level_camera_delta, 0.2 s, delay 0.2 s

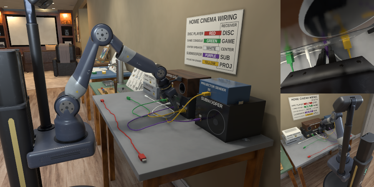R 191 370 1087, 43 89 16, 37 0 -93, 11. Base. Camera 420, 0 26 96, 100 1 0

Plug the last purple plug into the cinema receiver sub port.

R512499504501500498489 B500500500
